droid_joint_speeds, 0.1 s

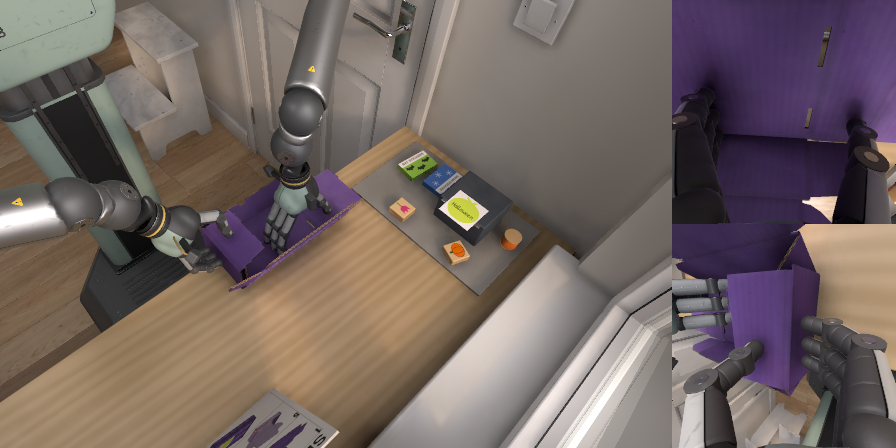R joints 78 28 -109 114 -36 -24 -111, 440 57 855, 19 51 -84, 8 -86 -51, 38, tips 0 -30 144, 23 26 145, 0 26 145, -23 25 146. L joints 81 46 -111 104 -61 -17 54, 486 234 798, 10 -2 -99, 3 100 -2, 126, tips 0 76 145, 23 -76 146, 0 -74 146, -23 -75 146. Torso joints 765. Base. Camera 904 -110 1608, -38 41 -83, 69 72 5

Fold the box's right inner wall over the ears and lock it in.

[0.00, 0.00, 0.00, 0.00, 0.00, 0.00, 0.00, 0.65, 0.000, -0.081, 0.023, 0.000, 0.048, 0.011, 0.000, 0.049, 0.011, 0.000, 0.049, 0.011, 0.00, 0.00, 0.00, 0.00, 0.00, 0.00, 0.00, 0.06, 0.000, 0.000, 0.000, 0.000, 0.000, 0.000, 0.000, 0.000, 0.000, 0.000, 0.000, 0.000, 0.000, 0.000, 0.000, 0.00]
